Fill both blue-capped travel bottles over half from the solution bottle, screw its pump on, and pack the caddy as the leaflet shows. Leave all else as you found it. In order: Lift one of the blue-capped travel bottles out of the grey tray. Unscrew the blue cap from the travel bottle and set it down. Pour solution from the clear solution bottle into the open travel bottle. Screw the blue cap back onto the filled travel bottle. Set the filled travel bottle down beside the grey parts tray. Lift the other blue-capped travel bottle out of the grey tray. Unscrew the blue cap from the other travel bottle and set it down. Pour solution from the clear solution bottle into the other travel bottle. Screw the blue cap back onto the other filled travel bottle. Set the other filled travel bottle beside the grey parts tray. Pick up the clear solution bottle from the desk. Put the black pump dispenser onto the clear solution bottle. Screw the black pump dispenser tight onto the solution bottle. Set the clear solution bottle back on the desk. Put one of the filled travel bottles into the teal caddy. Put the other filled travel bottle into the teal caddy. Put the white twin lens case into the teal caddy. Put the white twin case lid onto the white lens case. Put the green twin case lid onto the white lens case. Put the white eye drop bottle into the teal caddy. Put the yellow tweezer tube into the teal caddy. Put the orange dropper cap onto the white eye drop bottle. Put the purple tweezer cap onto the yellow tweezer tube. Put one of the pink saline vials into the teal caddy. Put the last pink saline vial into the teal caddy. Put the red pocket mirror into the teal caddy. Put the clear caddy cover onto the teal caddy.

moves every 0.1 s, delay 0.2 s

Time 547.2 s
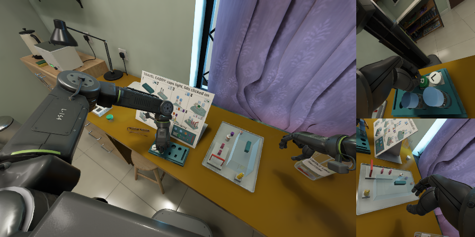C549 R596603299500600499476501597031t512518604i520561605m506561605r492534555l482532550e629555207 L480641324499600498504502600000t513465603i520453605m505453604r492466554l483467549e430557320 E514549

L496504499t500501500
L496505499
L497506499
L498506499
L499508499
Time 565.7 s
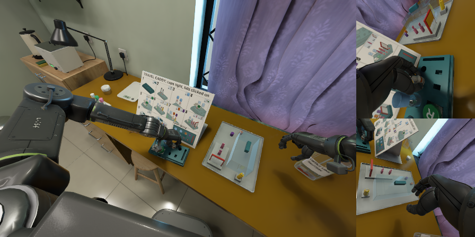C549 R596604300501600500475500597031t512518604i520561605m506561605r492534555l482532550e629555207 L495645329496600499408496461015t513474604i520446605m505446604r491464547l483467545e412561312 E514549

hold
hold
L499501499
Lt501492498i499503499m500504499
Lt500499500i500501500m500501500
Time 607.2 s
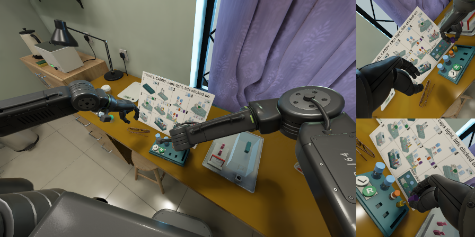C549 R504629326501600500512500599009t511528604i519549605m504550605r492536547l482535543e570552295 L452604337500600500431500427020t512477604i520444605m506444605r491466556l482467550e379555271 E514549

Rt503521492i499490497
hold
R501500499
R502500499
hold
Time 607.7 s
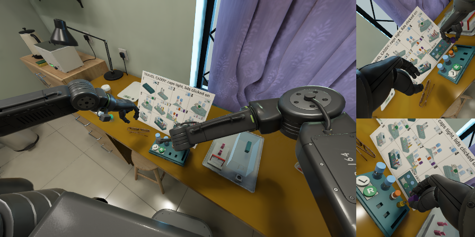C549 R504628326500600500512500599009t510527604i520548605m504550605r492536547l482535543e570552295 L452603337500600500432500427020t512477604i520444605m506444605r491466556l482467550e379555271 E514549

hold
hold
hold
Rt504521492i498490496
hold
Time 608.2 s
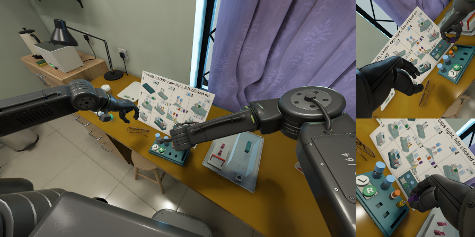C549 R504628326500600500512500599009t510527604i520548605m504550605r492536547l482535543e570552295 L452603337500600500432500427020t512477604i520444605m506444605r491466556l482467550e379555271 E514549

hold
R500504499501500501500
R499508499502501502500
R499512499502501502500
R499512499
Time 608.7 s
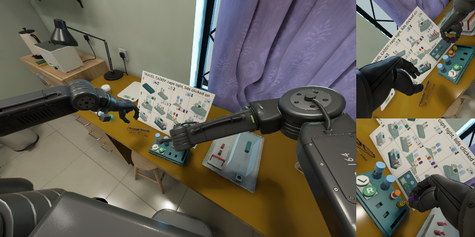C549 R504628326500600500512500599008t511528604i521548605m504550605r492536547l482535543e570552295 L452603337500600500432500427020t512477604i520444605m506444605r491466556l482467550e379555271 E514549

R500508499501500501500
hold
hold
R501500498
hold
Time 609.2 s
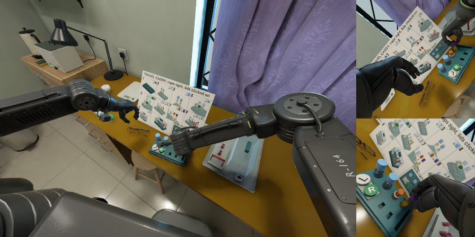C549 R503633326498600502512498599008t511528604i521548605m504550605r492536547l482535543e570556295 L452603337500600500432500427020t512477604i520444605m506444605r491466556l482467550e379555271 E514549

hold
hold
Rt504521491i497489495
hold
R501499499501500500500
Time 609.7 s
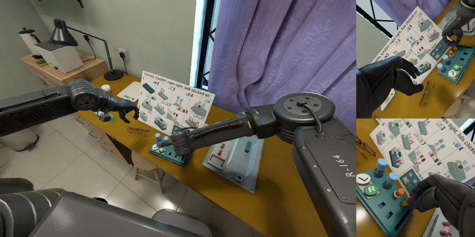C549 R503633326498600502512498599008t511528604i521548605m504550605r492536547l482535543e570556295 L452603337500600500432500427020t512477604i520444605m506444605r491466556l482467550e379555271 E514549

R501500499502499501500e500499500
R501502498e500500500
R500504498502500501500e499502500
R500505499e498503500 Le500500501
R500506499
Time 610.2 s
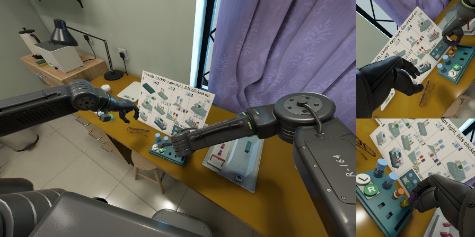C549 R503633326497600503512497599008t513528604i520548605m504550605r492536547l482535543e570556295 L452603337500600500432500427020t512477604i520444605m506444605r491466556l482467550e379555271 E514549

R501507499
R501506499
R501506499t502520492
R501506499
R501506499
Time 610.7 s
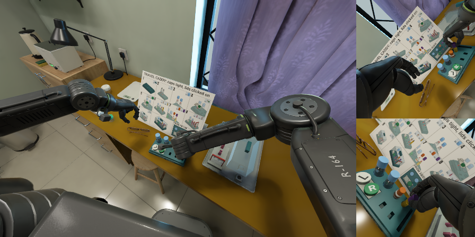C549 R503636326497600505512496599008t513528604i520548605m504550605r492536547l482535543e569558295 L452603337500600500432500427020t512477604i520444605m506444605r491466556l482467550e379555271 E514549

R500507499
R500507499
R501508498
R501509498
R501510499
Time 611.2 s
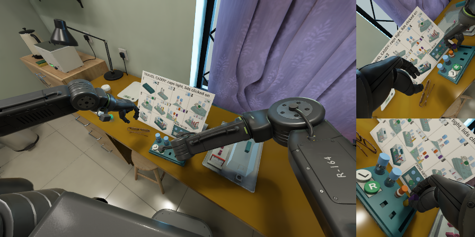C549 R503638326497600505512496599008t513528604i520548605m504550604r492536547l482535543e569560296 L452603337500600500432500427020t512477604i520444605m506444605r491466556l482467550e379555272 E514549

R501509499
Rt501519493
hold
R501499499
R501499499
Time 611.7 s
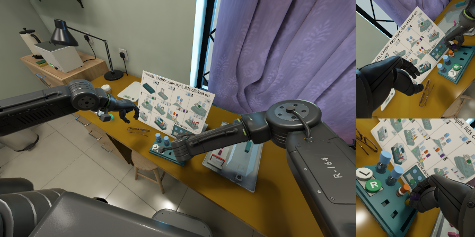C549 R503640326497600505512495599007t512528604i520547605m504551604r492536547l482535543e569561296 L452603337500600500432500427020t512477604i520444605m506444605r491466556l482467550e379555272 E514549

hold
hold
hold
hold
Rt502520492i498491497
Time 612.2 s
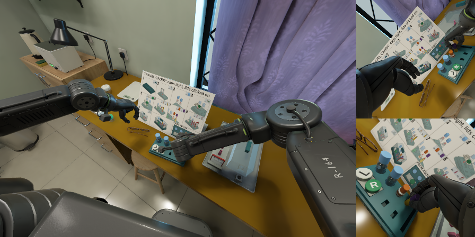C549 R503640326497600505512496599008t512528604i520546604m504551604r492536547l482535543e569561295 L452603337500600500432500427020t512477604i520444605m506444605r491466556l482467550e379555271 E514549

hold
hold
hold
hold
hold
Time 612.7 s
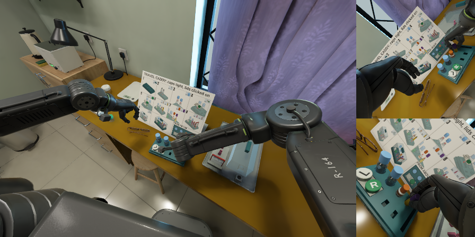C549 R503640326497600505512496599008t512528604i520546605m504551605r492536547l482535543e569561296 L452603337500600500432500427020t512477604i520444605m506444605r491466556l482467550e379555272 E514549

hold
hold
hold
hold
hold
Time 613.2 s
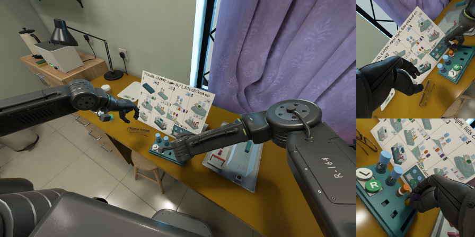C549 R503640326497600505512496599008t512528604i520546605m504551605r492536547l482535543e569561296 L452603337500600500432500427020t512477604i520444605m506444605r491466556l482467550e379555272 E514549

hold
hold
hold
hold
hold
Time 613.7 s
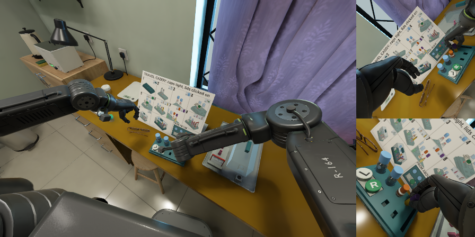C549 R503640326497600505512496599008t512528604i520546605m504551605r492536547l482535543e569561296 L452603337500600500432500427020t512477604i520444605m506444605r491466556l482467550e379555272 E514549

hold
hold
hold
hold
hold
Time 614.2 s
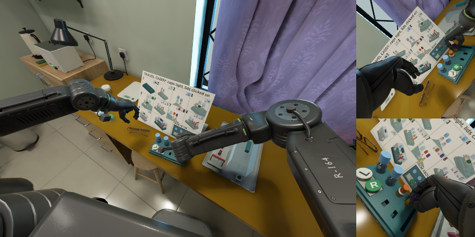C549 R503640326497600505512496599008t512528604i520546605m504551605r492536547l482535543e569561295 L452603337500600500432500427020t512477604i520444605m506444605r491466556l482467550e379555272 E514549

hold
hold
hold
hold
hold
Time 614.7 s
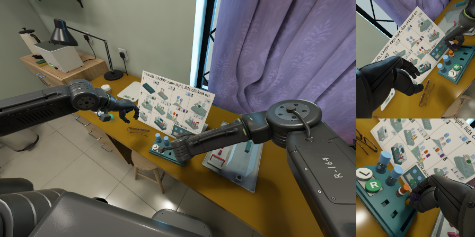C549 R503640326497600505512496599008t512528604i520546605m504551605r492536547l482535543e569561295 L452603337500600500432500427020t512477604i520444605m506444605r491466556l482467550e379555272 E514549

hold
hold
hold
hold
Lt500501500i500498500m500501500
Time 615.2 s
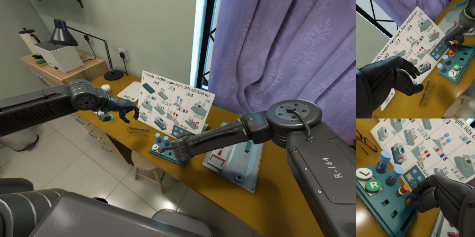C549 R503640326497600505512496599008t512528604i520546605m504551605r492536547l482535543e569561296 L452603337500600500432500427020t512477604i520444605m506444605r491466556l482467550e379555272 E514549

Lt500507502i499491502m499507495
Lt500519502i497479502m499515483
Lt501527500i495473499m499517470
Lt501525497i495477496m499510468
Lt501516497i498487497m501504477
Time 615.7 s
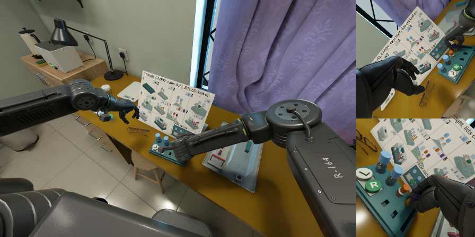C549 R503640326497600505512496599008t512528604i520546605m504551605r492536547l482535543e569561296 L452603337500600500432500427029t512485606i519434608m505452598r491466556l482467550e379555272 E514549

Lt500508498i498495498m501501489
Lm501501495
hold
hold
hold
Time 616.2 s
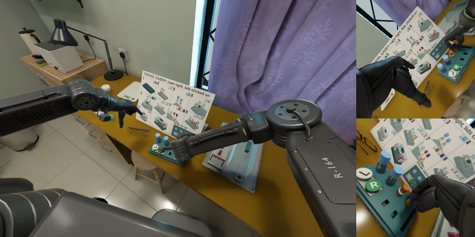C549 R503640326497600505512496599008t512528604i520546605m504551605r492536547l482535543e569561296 L452603337500600500432500427059t513511603i514414605m505463564r491466556l482467550e379555272 E514549

R502500499t500510497i499495498m500494498 Lt500495501i499505500
Rt501500500i500499500m500499500 Lt500489501i499511500
Rt500499500i500501500m500501500 Lt500487501i500510500
Rt500499500i500502500m500502500 Lt500487500
Rt500499500i500503500m500502500 Lt500488500i500507499
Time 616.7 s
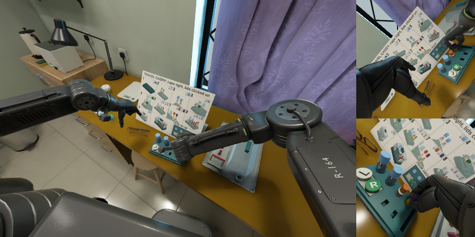C549 R503640326497600505512496599009t511527604i520547605m504551605r492536547l482535543e569561295 L452603337500600500432500427050t513505604i512421607m505463563r491466556l482467550e379555272 E514549

Rt500498500i500503500m500503500 Lt500488500i500510500
Rt500495500i500509500m500505500r500500502l500499503 Lt500489500i500511500
Rt501496500m501504500r500499503 Lt500490500i500512500
Rt501498500i500505500m501502500r500498506l501498505 Lt500492500i500506500
Rl500500503 Li500506500
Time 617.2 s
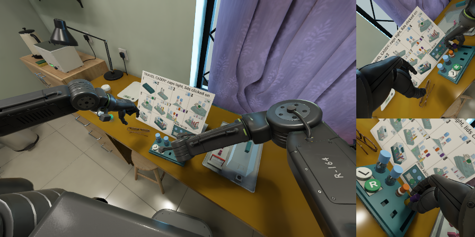C549 R503640326497600505512496599017t512524604i520552605m504555605r492536547l482535543e569561295 L452603337500600500432500427024t513486605i513436606m505463563r491466556l482467550e379555271 E514549

Rr500500503l500500502 Lt500497500
Rr500500503l500500501 Lt500499500
Rl501499502 Lt500489498i501512497m500500499r500500499l500500499
Rl500500501 Lt500498500i500501500m499500500r501500500l500501500
Rl500500501
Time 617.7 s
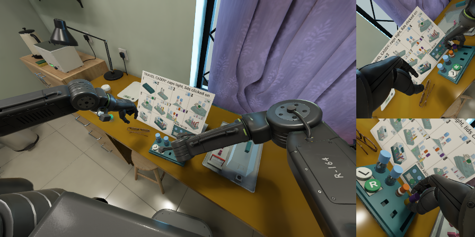C549 R503640326497600505512496599023t512522604i520557605m505557605r492534554l482534548e569561295 L452603337500600500432500427011t513478605i513445606m505463562r491466556l482467550e379555271 E514549

Lm500500501
hold
Lr499500500l500499500
hold
hold
